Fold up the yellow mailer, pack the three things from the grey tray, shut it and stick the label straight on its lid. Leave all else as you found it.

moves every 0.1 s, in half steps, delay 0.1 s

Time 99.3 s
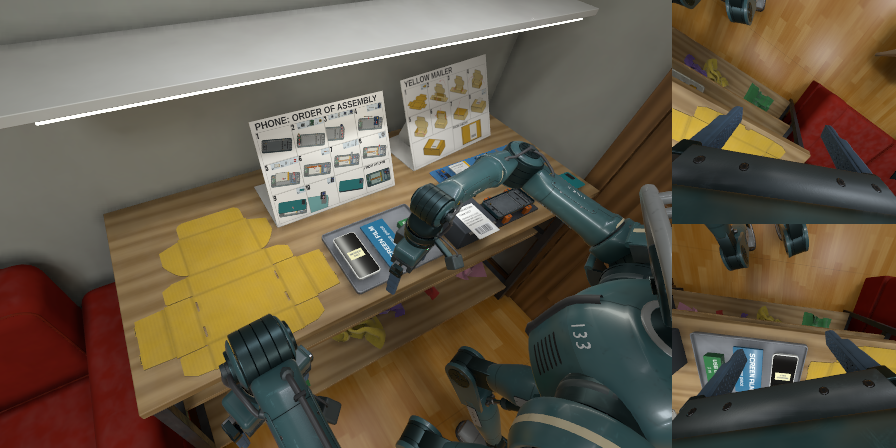C549 R549665361501600501435501424110e608621406 L485649288500600500436500423110e530598228

hold
B500501499
B501503498
B502507496
B503511494
B504514492
B504517491
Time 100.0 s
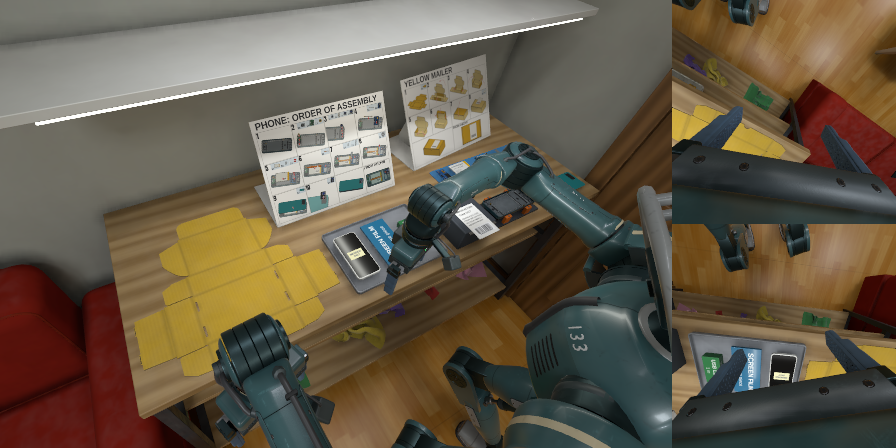C549 R548665361501600500434501425110e606621405 L482649288500600500435500424110e526598227

B505521489
B506524487
B507526485
B508528484
B509530483
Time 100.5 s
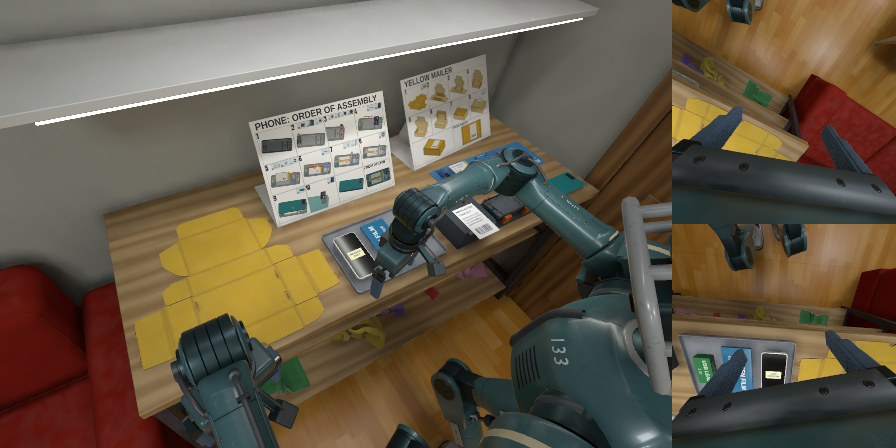C549 R540665357501600500431501428110e601621399 L472649288500600500431500427110e513598225

B509532482
B509534480
B510535480
B510537479
B511538479
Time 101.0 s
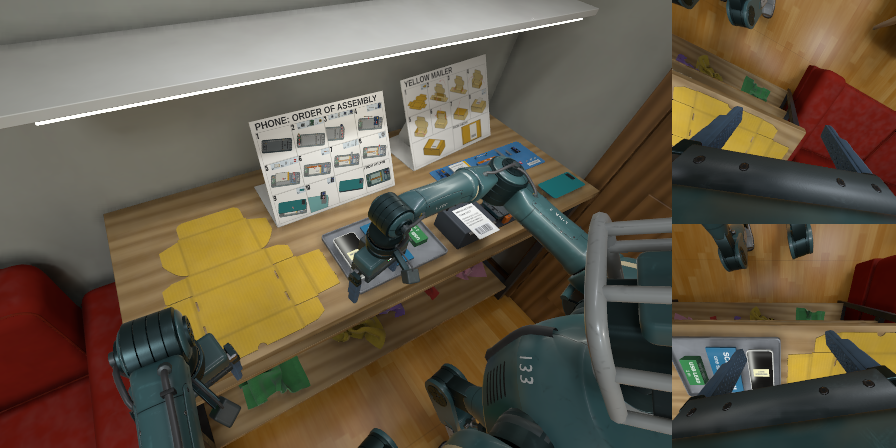C549 R529665354501600500425501433110e593621391 L456649289500600500426500432110e492598224

B511538479
B510537479
B510537478
B510537478
B510536480
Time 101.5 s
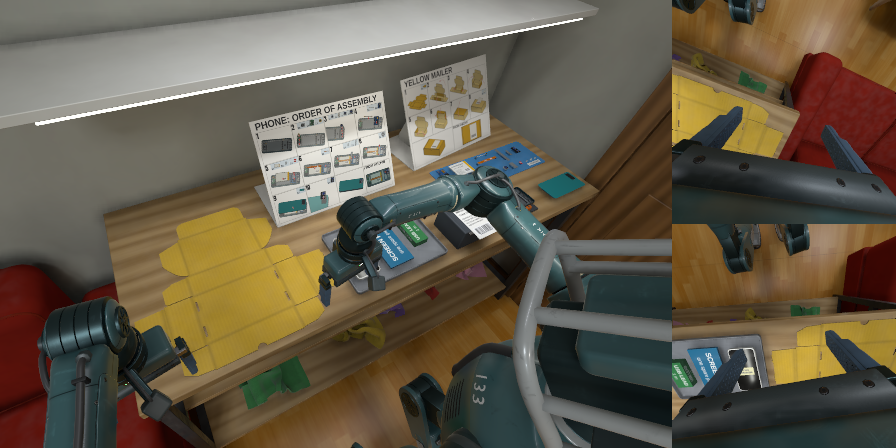C549 R515665350501600500420501440110e582621382 L437649292500600500421500439110e468598224

B510535480
B510534481
B509532482
B508530483
B507527485
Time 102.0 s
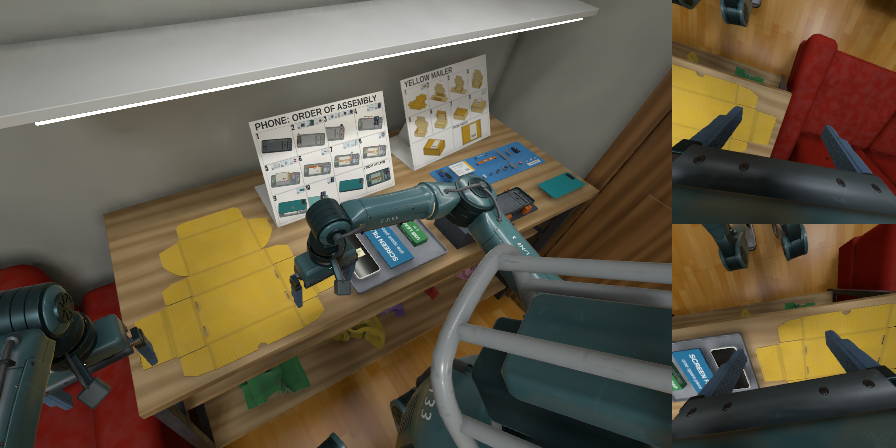C549 R503665348501600500416501446110e571621375 L420649297500600500416500445110e446598226

B507524486
B506522488
B505519489
B504516491
B503513493
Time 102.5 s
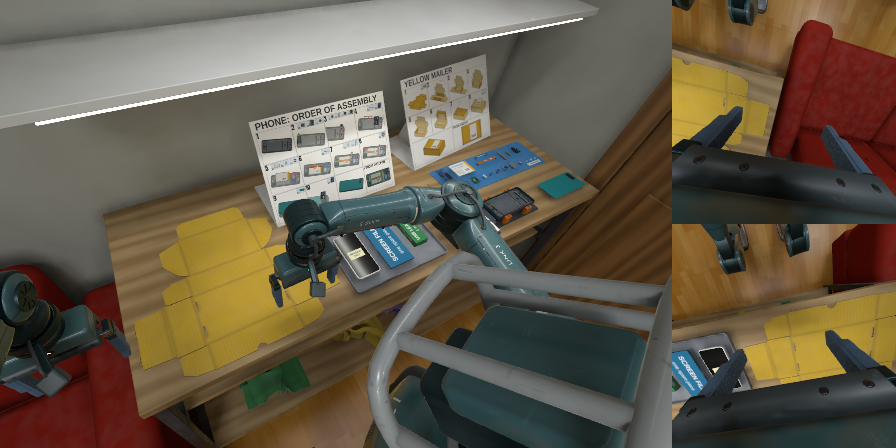C549 R494665348501600500413501450110e564621371 L408650300500600500414500449110e431598228

B502509495
B502506496
hold
hold
hold
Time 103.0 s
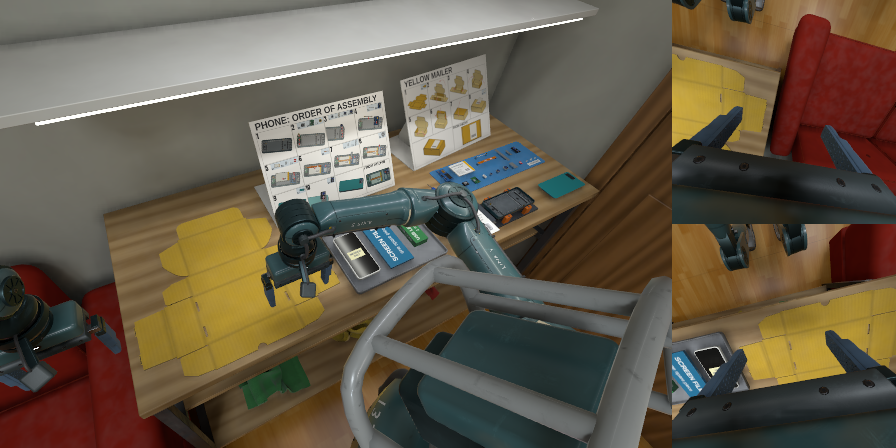C549 R491665348501600500412501452110e561621369 L405649302500600500413500451110e425598230

hold
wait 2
L497500497
L492498492502496501500
L484498487502494501500
L481500482504492501500
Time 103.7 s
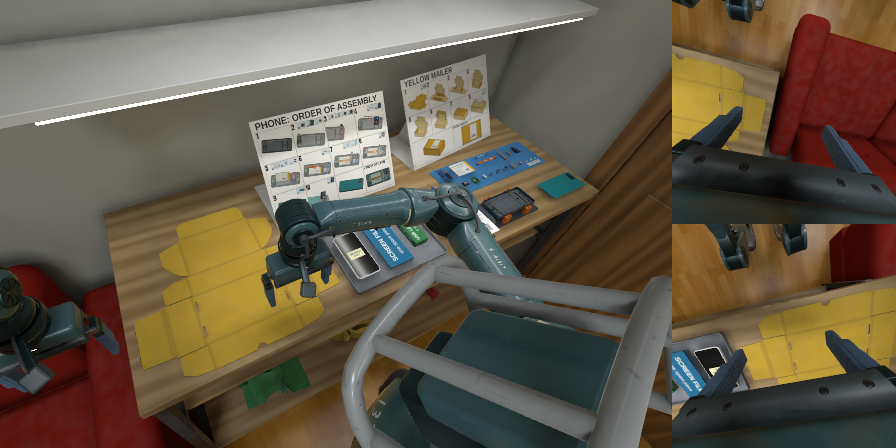C549 R491665348501600500412501452110e561621369 L404649301499600501413500450110e425599228

L475500475505488503500e503508472
L472500470507488502500e504510468
L467502467507486502500e502518467
L466508465508484500500e499526465
L466512465508484500500e501530463
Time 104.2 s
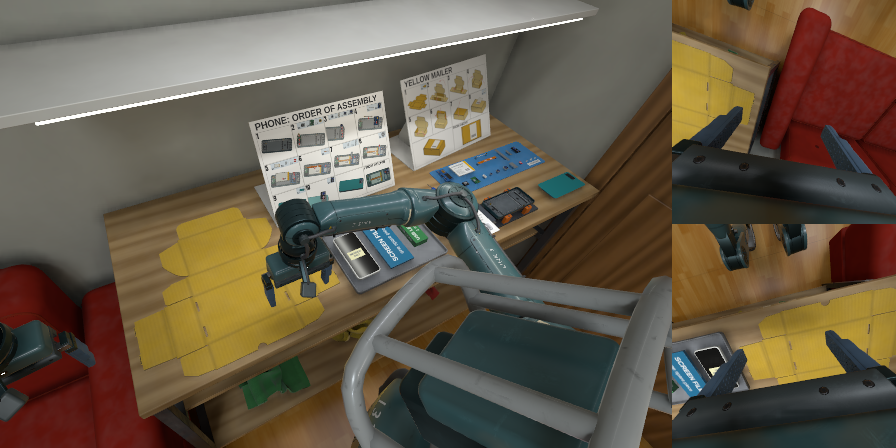C549 R491665347501600500412501452110e561621369 L397649294497600506419501441110e426603221

L466516465509484502500e499536463
L467520467510484499500e497544466
L472526472512484497500e498546469
L476534479512486497500e497550474
L479538489510488498500e495554481
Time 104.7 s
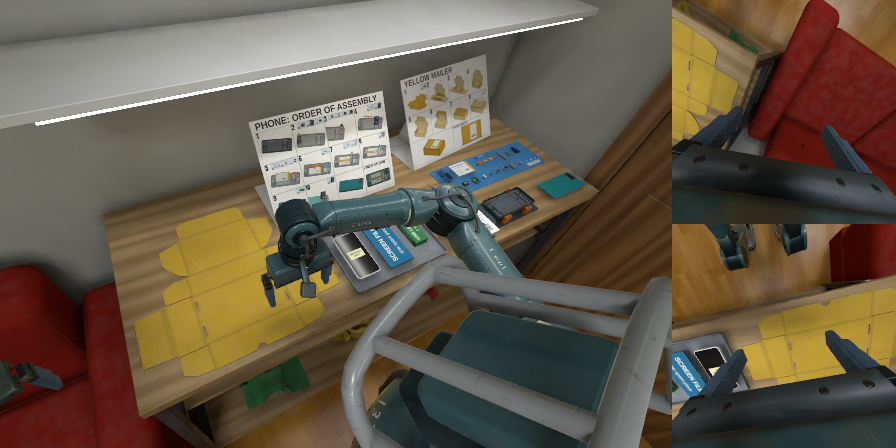C549 R491665347501600500412501452110e561621369 L388655284497599516430509430110e425614211

L484542500510490498500e491560490
L489544513511494495500e489564499
L496542526511496495500e486560510
L501538537510498498500
L505534552510502499500e484554527
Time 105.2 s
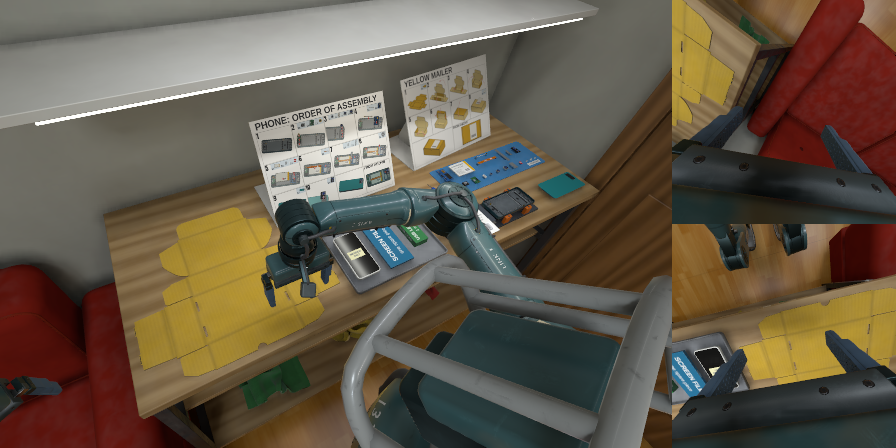C549 R491665347501600500412501452110e561621369 L384666286499597526436519426110e423630209

L510528563508504500500e483552537
L515520573509506502500e483542546
L520510579507510504500e483532554
L523502583506512507500e484522558
L526498584505512505500e486514559
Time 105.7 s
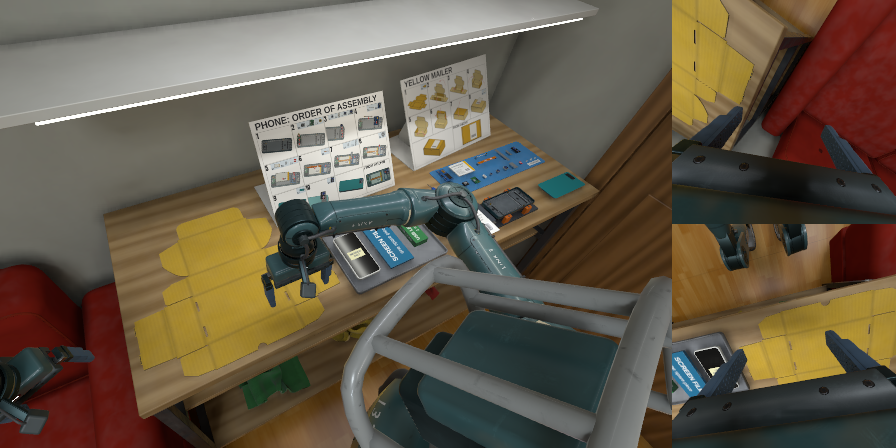C549 R491665347501600500412501452110e561621369 L388673304500594533432524431110e418643221

L529498581501514506500e488510565
L530496575498514507500e490502567
L529490571498514509500e492490564
L528484567499512511500e495486559
L526478560497512511500e497482561
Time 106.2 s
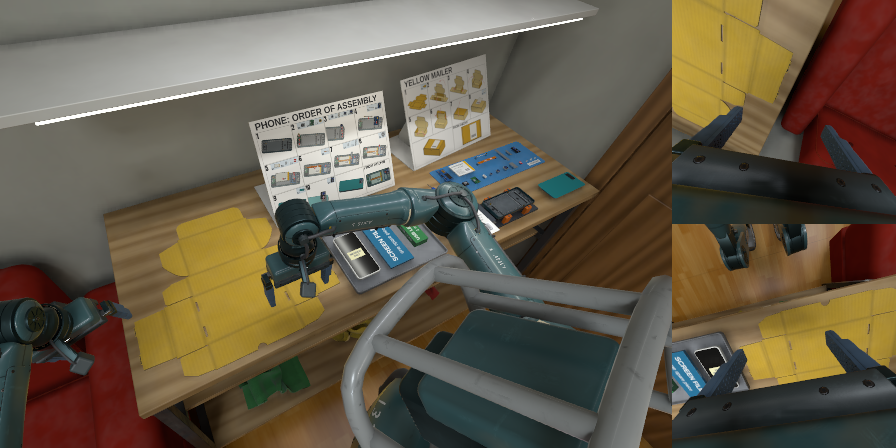C549 R491665348501600500412501452110e561621369 L395672326498594534422520441110e415644239

L524476554497512513500e499480554
L521474548497510513500e501476545
L519474541497508513500e502476541
L515476533497506513500e503476534
L511480528497504511500e503478528
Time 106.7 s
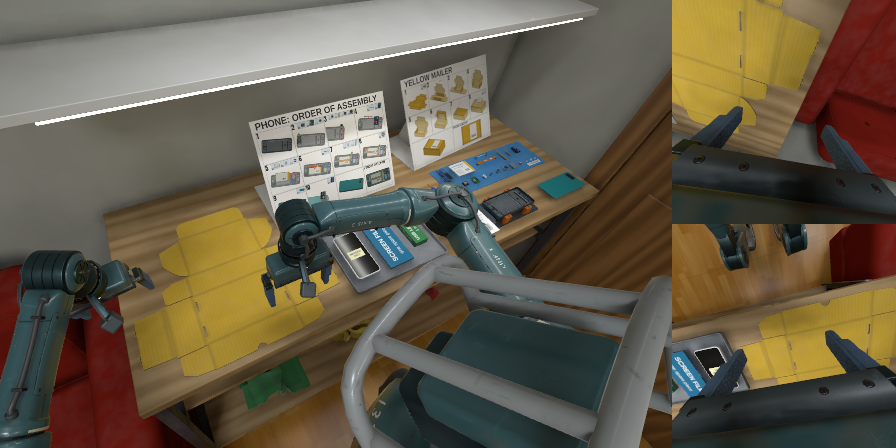C549 R491665348501600500412501452110e561621369 L402665341490594531415508449110e415638253

L509482520498504509500e505484521
L508486515500504506500e503488512
L504490509499502504500e502492508
Le501494506
hold
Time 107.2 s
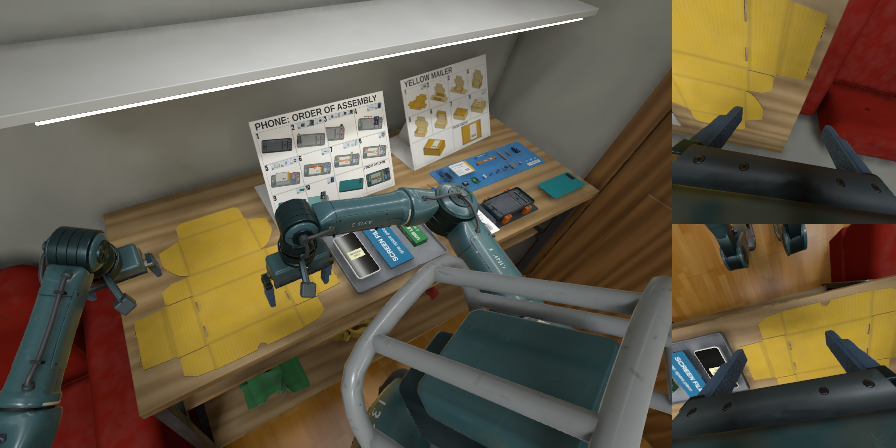C549 R491665347501600500412501452110e561620369 L404660346484594530413500451110e416634259

hold
hold
hold
R513500503479522497460 L497522505500500500460
R528500505457544494460 L495548512500500500460
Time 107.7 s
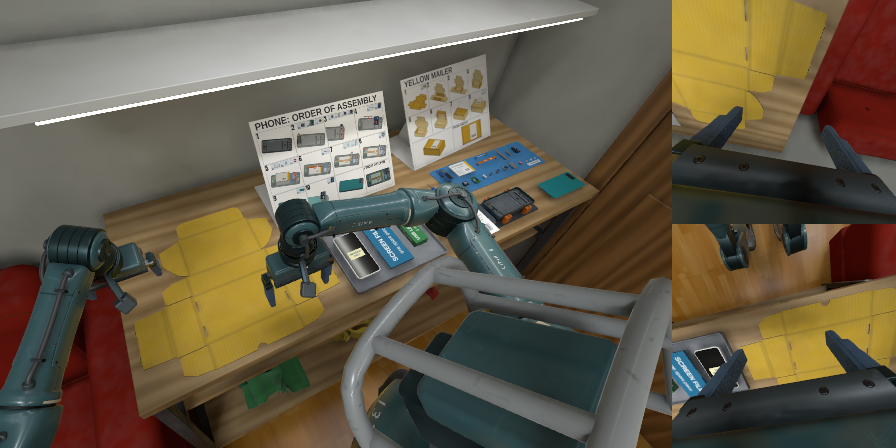C549 R491665348501600500412501452110e561621369 L404660346483594530413500451110e416634259

R534498512449554493460 L492568518500500500460
R530494511446556491460 L490576519502500500460
R528490513444558490460 L490572517502500500460
R527488516444558490460 L493562514500500500460
R524486521444560490460e563540513 L495546512500500502460
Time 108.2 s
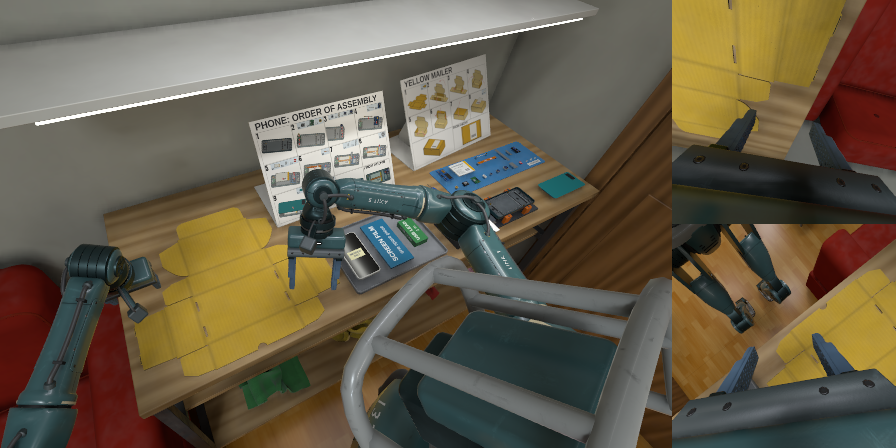C549 R499664350496589455400497502072e574631375 L402678350484594530413501451071e416641260

R521486524441562488460e570538509 L496532507502500501460
R518486529441566486460e571540504 L499516502500500500460
R514488531440566484460e574540500 L500504500500500500460
R509490535440568482465e575536495 L500500500500500500465
R504496538439570480500e578534490 L498500499500500500500
